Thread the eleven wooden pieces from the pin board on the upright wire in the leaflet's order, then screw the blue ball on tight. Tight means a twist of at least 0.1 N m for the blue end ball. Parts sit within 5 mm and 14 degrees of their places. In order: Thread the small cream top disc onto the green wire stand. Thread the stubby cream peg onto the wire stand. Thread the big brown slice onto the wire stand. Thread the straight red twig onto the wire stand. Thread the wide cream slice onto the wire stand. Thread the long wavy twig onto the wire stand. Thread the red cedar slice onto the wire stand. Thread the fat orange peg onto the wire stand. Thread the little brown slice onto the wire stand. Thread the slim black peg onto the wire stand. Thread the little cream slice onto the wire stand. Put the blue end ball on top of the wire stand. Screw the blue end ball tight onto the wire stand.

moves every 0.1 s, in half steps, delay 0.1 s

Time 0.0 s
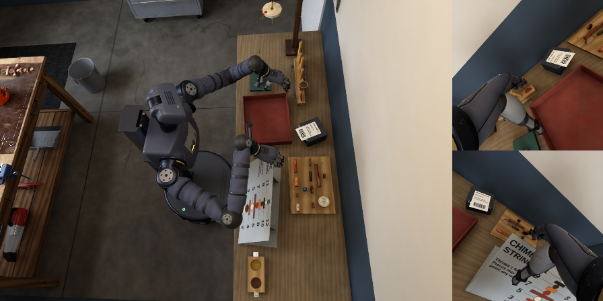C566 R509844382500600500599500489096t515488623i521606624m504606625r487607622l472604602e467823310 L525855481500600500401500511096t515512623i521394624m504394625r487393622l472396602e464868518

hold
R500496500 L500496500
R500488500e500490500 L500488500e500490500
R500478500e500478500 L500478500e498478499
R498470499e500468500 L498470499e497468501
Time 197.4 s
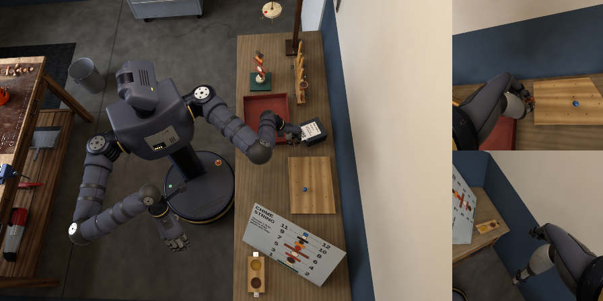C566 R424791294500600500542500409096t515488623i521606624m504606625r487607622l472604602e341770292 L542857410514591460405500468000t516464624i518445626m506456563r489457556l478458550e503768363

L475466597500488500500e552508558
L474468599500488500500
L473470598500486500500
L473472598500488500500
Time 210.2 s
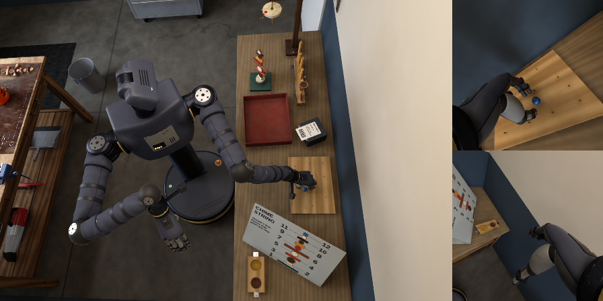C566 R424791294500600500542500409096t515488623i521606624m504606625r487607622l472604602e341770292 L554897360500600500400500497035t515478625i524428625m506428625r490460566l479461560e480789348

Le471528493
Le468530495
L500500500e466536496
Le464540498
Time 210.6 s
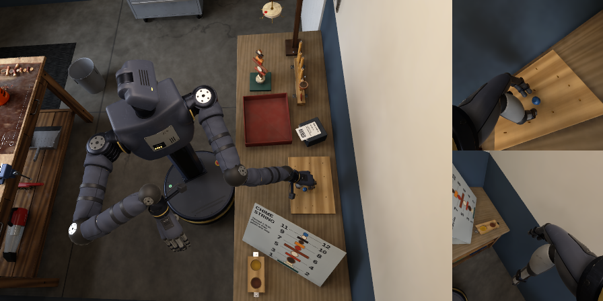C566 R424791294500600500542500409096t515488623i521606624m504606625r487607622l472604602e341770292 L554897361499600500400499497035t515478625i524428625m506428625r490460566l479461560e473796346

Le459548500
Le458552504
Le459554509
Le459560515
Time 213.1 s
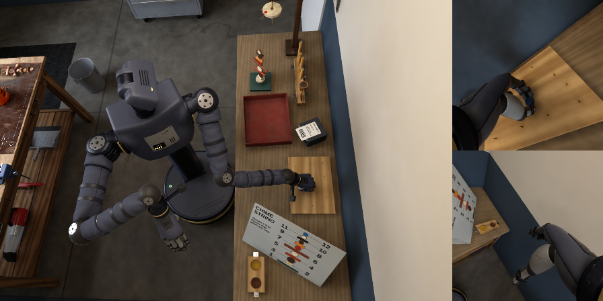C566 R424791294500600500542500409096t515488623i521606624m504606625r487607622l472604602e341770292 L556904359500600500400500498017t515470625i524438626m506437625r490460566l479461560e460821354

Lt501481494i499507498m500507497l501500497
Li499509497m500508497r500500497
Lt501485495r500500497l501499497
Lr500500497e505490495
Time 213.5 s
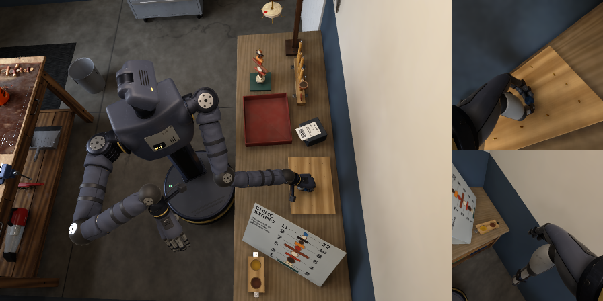C566 R424791294500600500542500409096t515488623i521606624m504606625r487607622l472604602e341770292 L556905359500600500400500498014t515466624i524438625m507437625r490460562l479461556e460822354

Lt502485495m499508497r500500497l500500498
Lr500500497l500500498
hold
Lt503485495r500499498l500499498
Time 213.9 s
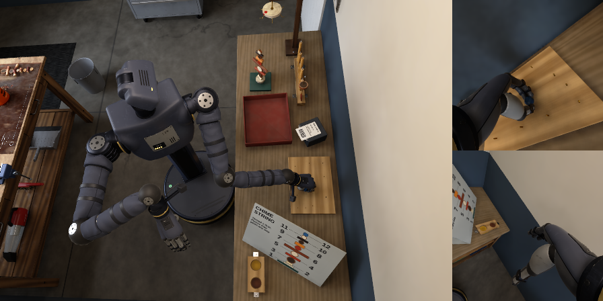C566 R424791294500600500542500409096t515488623i521606624m504606625r487607622l472604602e341770292 L556905359500600500400500498014t514466624i524438625m506437625r490460559l479460553e461820354

hold
R500490500e502494500 L500492500e500490498
R500476500e502480500 L500476500r499499498l500499499e500476498
R500462500e500466500 L500462500e498464500
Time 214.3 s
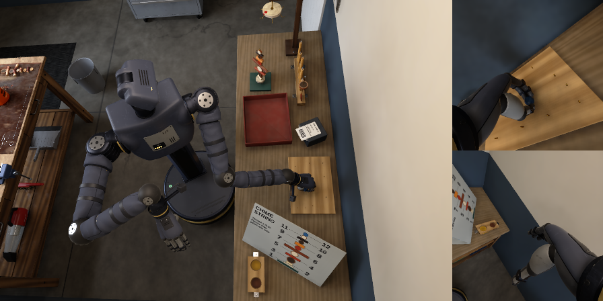C566 R424788293500600500542500409096t515488623i521606624m504606625r487607622l472604602e341768292 L556902359500600500400500498014t515467624i524438625m506438625r490459557l478459552e461818353

R500452502e502456500 L500452502e499456498
R500452502e502456500 L500452502r500498499e499456498
R500456500e500458500 L500456500e498458500
R500460500e500458500 L500458500e500458500
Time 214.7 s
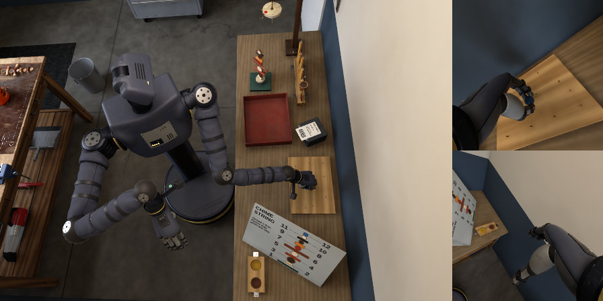C566 R424778294500600500543500409096t515488623i521606624m504606625r487607622l472604602e341758292 L556892359500600500400500498014t515467624i524438625m506438625r490457556l478458551e461808353

R500460500e500460500 L500458500e500458500
R498460500e500460500 L500458500e500460500
R498460500e498460500 L500460500e500460500
R500466500e498462500 L500466500e501462502
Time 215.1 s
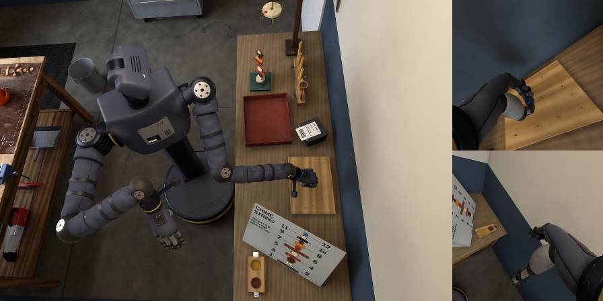C566 R424769294500600500542500409096t515488623i521606624m504606625r487607622l472604602e341749292 L556882359500600500400500498014t515467624i524438625m506438625r490457556l478458551e460799353

R500478500e498472500 L500478500e503468505
R500492500 Le503486503
hold
hold
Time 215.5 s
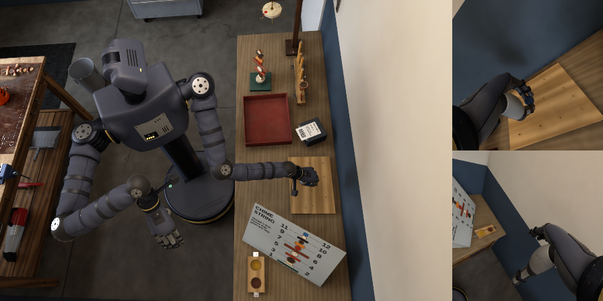C566 R424766294500600500542500409096t515488623i521606624m504606625r487607622l472604602e341746292 L556880360500600500400500498014t515467624i524438625m506438625r490457556l478458551e461795354

hold
R500498502
Le495506503
L500498500e484526515
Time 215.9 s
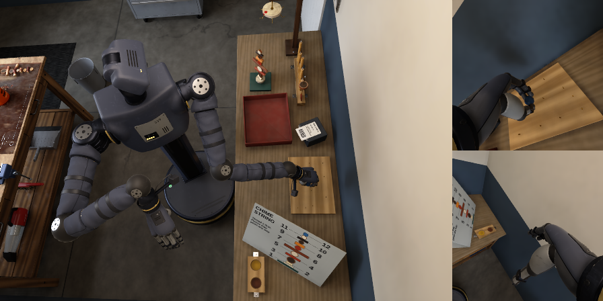C566 R424766294500600500542500409096t515488623i521606624m504606625r487607622l472604602e341746292 L556880359500600500400500498014t515466624i524438625m506438625r490457556l478458551e461796354

Le477544527
Le475550535
Le478552540
Le482550543
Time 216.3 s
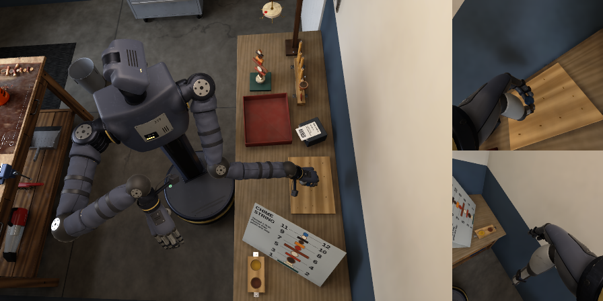C566 R424766294500600500542500409096t515488623i521606624m504606625r487607622l472604602e341746292 L556880359500600500400500498014t515466624i524438625m506438625r490457556l478458551e456806361

Le487548546
Le490548549
Le495546554
Le499542557
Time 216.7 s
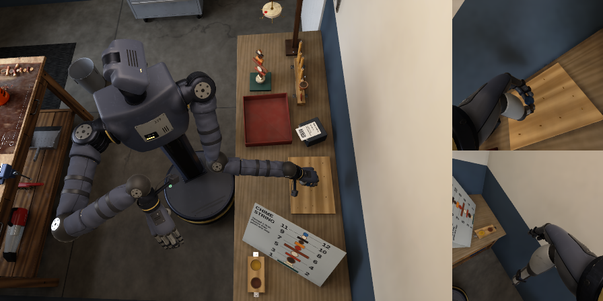C566 R424766294500600500542500409096t515488623i521606624m504606625r487607622l472604602e341746292 L556880359500600500400500497014t515466624i524438625m506438625r490457556l478458551e454817372

Le505540559
Le508538562
Le514534563
Le519528566
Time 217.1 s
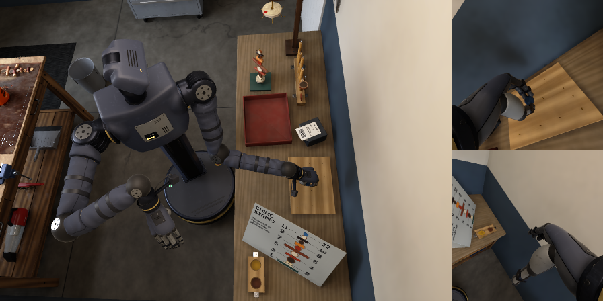C566 R424766294500600500542500409096t515488623i521606624m504606625r487607622l472604602e341746292 L556880359501600501400501497014t515466624i524438625m506438625r490457556l478458551e455825385

Le523524567
Le526520564
Le519512541
hold
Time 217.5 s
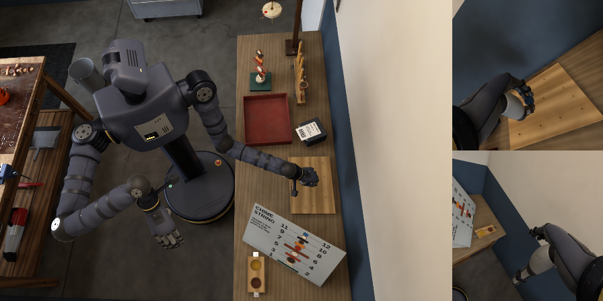C566 R424766294500600500542500409096t515488623i521606624m504606625r487607622l472604602e341746292 L556880360500600500400500497014t515467624i524438625m506438625r490457556l478458551e460829398

hold
L500496502
L498486516500496500500e502506519
L498476536500492500500e502510542
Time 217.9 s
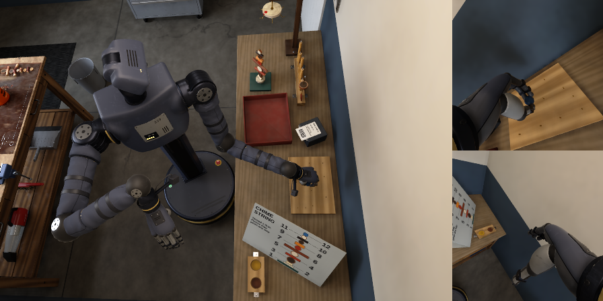C566 R424766293500600500542500409096t515488623i521606624m504606625r487607622l472604602e341746292 L555878361500600500400500496014t515467624i524438625m506438625r490457556l478458551e460830400

L495464563500488500500e507514565
L495454583500484502500e512514587
L492450593500482502500e518508599
L492448593500482500500e523498604
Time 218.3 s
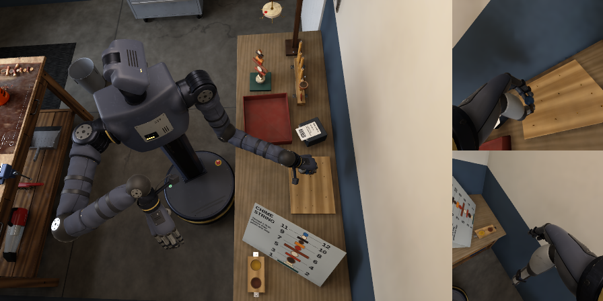C566 R424766294500600500542500409096t515488623i521606624m504606625r487607622l472604602e341746292 L554869377500600500401500485014t515467624i524438625m506438625r490457556l478458551e463832418

L492448593500480500500e523492602
L493450591500480502500e510492578
L490452592500482502500e493494554
L486454595500482502500e484496543
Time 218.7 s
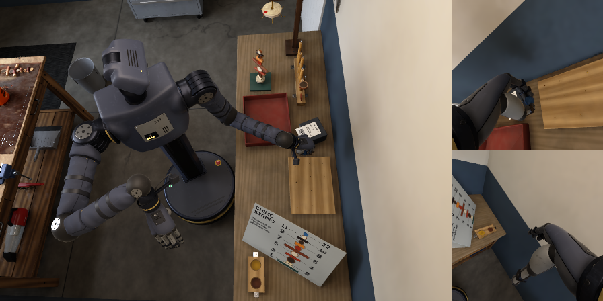C566 R424766294500600500542500409096t515488623i521606624m504606625r487607622l472604602e341746292 L552858398500600500404500471014t515467624i524438625m506438625r490457556l478458551e464831435

L483456599500480500500e480496540
L479460598502480500500e476496540
L475466597502480500500e472494539
L473472598500480502500e474486556
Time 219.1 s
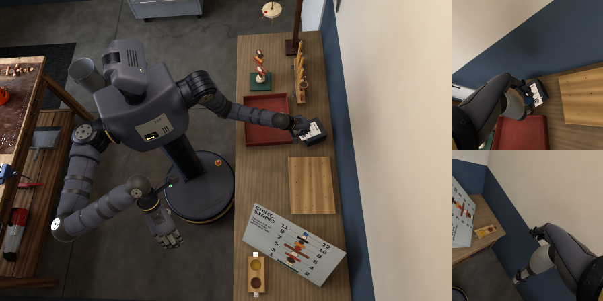C566 R424766294500600500542500409096t515488623i521606624m504606625r487607622l472604602e341746292 L548849419500600500410500457014t515467624i524438625m506438625r490457556l478458551e458830445

L469474597500482502500e475480570
L469474597502482500500e468482558
L467476597502480500500e462486540
L465476596500480500500e460486532
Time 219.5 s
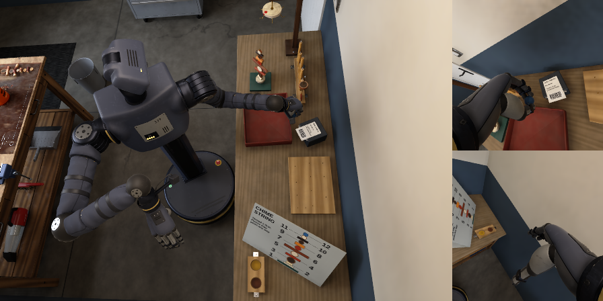C566 R424766294500600500542500409096t515488623i521606624m504606625r487607622l472604602e341746292 L541843441500600500417500444014t515467624i524438625m506438625r490457556l478458551e451826457

L465476596500482500500e460486530
L467476597500482500500e464486529
L467478597502480500500e467484527
L467478597502480500500
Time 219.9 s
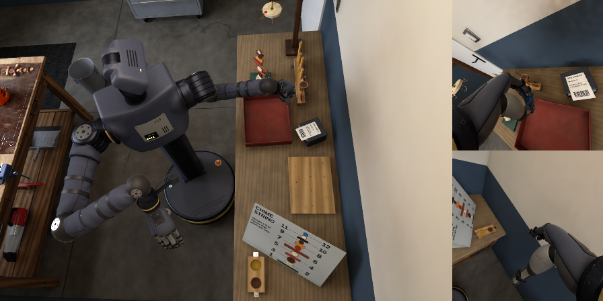C566 R424766294500600500542500409096t515488623i521606624m504606625r487607622l472604602e341746292 L533838463500600500426500432014t515467624i524438625m506438625r490457556l478458551e443823464

L465476596500482502500
L465476596500482502500
L465476596502480500500
L467476597502480500500e479480526
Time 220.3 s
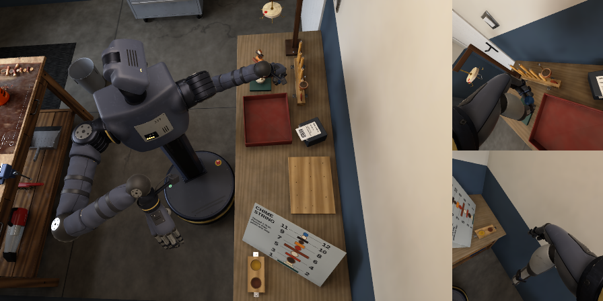C566 R424766294500600500542500409096t515488623i521606624m504606625r487607622l472604602e341746292 L525833485500600499437499422014t515467624i524438625m506438625r490457556l478458551e437819468

L467478597500482500500e479476528
L465482596500482500500e481482520
L464488590502488500500e484490508
L466494582502494500500
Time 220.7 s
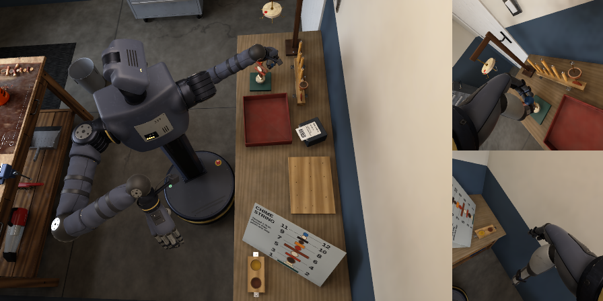C566 R424766294500600500542500409096t515488623i521606624m504606625r487607622l472604602e341746292 L518829506500600499447499415014t515467624i524438625m506438625r490457556l478458551e433815473

L467498578
L467500578
L465502576
L466502572
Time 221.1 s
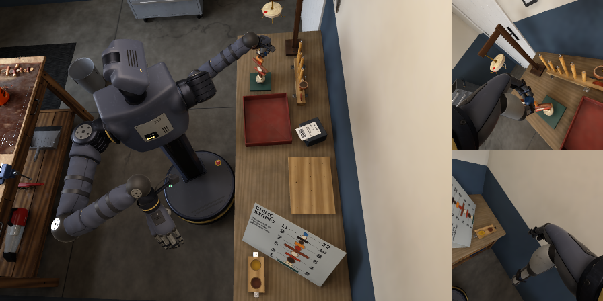C566 R424766294500600500542500409096t515488623i521606624m504606625r487607622l472604602e341746292 L510829523499600499448499415014t515467624i524438625m506438625r490457556l478458551e428811476

L474502558
L485500538
L491500519
hold
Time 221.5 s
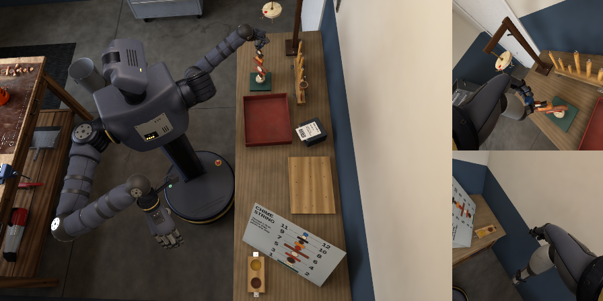C566 R424766294500600500542500409096t515488623i521606624m504606625r487607622l472604602e341746292 L506829533500600500448499415014t515467624i524438625m506438625r490457556l478458551e426808478

hold
hold
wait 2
L502500500
hold
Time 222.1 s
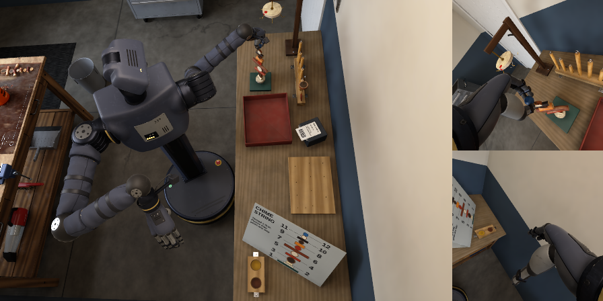C566 R424766294500600500542500409096t515488623i521606624m504606625r487607622l472604602e341746292 L506829533500600500448500415014t515467624i524438625m506438625r490457556l478458551e426808478

hold
L500500500
hold
Lt501484495i498508498
L500502498
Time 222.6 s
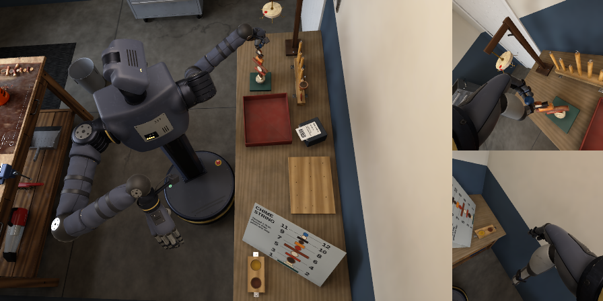C566 R424766294500600500542500409096t515488623i521606624m504606625r487607622l472604602e341746292 L507829533500600500448500415014t515467624i524438625m506438625r490457556l478458551e426808478

L499508494
L499510494
L499510498
L500510500
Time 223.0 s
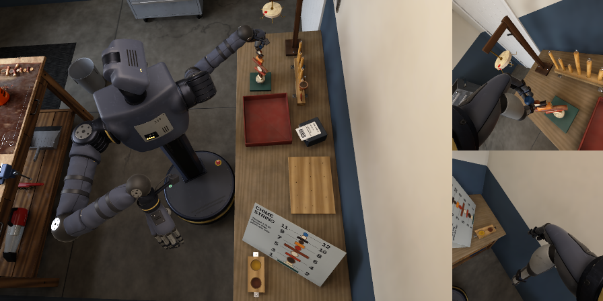C566 R424766294500600500542500409096t515488623i521606624m504606625r487607622l472604602e341746292 L507831532500600500448500415014t515466624i523438625m506438625r490457556l478458551e426809477

L500510500
L500510500
L500510500
hold
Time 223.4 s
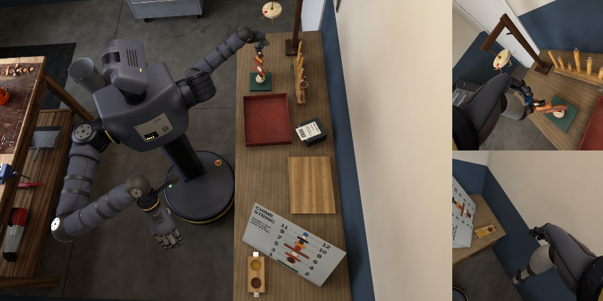C566 R424766294500600500542500409096t515488623i521606624m504606625r487607622l472604602e341746292 L506833532500600500448500415014t515467624i523438625m506438625r490457556l478458551e426810476

L500504498
hold
L502504499
hold
L500500500500500500500
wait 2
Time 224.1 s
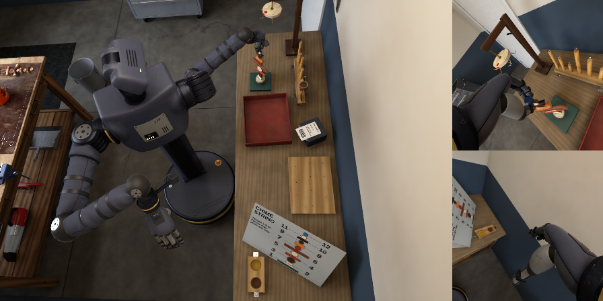C566 R423766294500600500542500409096t515488623i521606624m504606625r487607622l472604602e341746292 L506833532500600500448500415014t515467624i523438625m506438625r490457556l478458551e425810476

hold
L500500500
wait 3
L502502499500504500500t502485495i499507498m500505498
L502504499498510500500t502488496i499506498m501504499
L502504499498522500500t502489497
